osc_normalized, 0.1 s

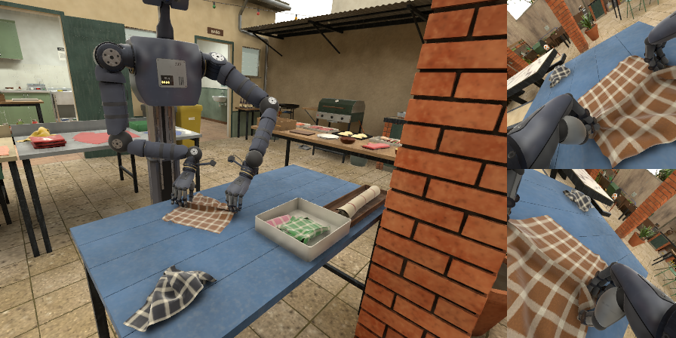R 294 -22 17, 3 -1 -100, 64 -77 3, 34, tips 14 14 125, 21 63 126, 4 64 126, -12 63 122, -28 90 109. L 461 103 39, -8 -8 -99, -43 90 -4, 0, tips 13 -50 121, 21 -46 124, 1 -50 126, -13 -47 122, -27 -49 109. Base. Camera 1278 -371 529, -77 55 -32, 56 82 4

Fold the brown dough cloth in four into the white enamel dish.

[0.000, 0.001, 0.003, 0.000, 0.000, 0.000, 0.54, 0.002, 0.007, 0.000, 0.000, -0.012, 0.000, 0.000, -0.013, 0.000, 0.000, -0.012, 0.000, 0.000, 0.000, 0.000, 0.000, 0.000, 0.000, 0.000, 0.000, 0.000, 1.00, 0.000, 0.000, 0.000, 0.000, 0.000, 0.000, 0.000, 0.000, 0.000, 0.000, 0.000, 0.000, 0.000, 0.000, 0.000, 0.000, 0.000, 0.000]
